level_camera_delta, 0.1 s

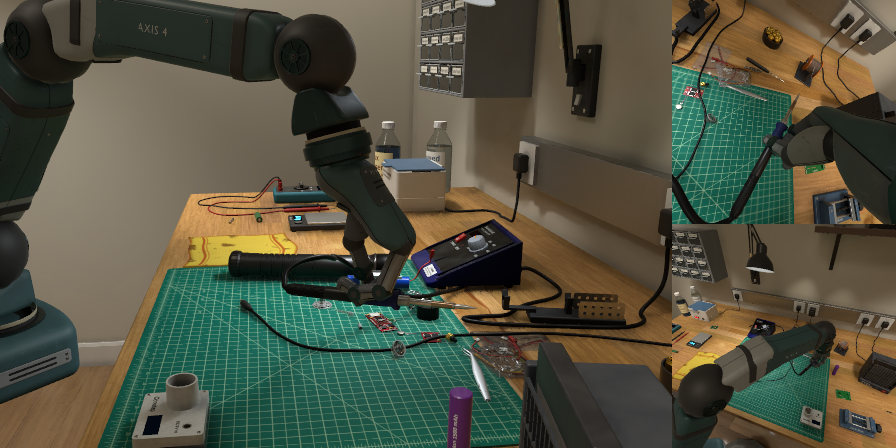R 16 234 625, -31 93 18, 82 36 -45, 0, tips 43 54 117, 22 53 124, 6 38 108. Camera 359, 0 25 97, 100 0 0

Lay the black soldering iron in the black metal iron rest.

R543489528499496495500t477505500i501497498m500500500
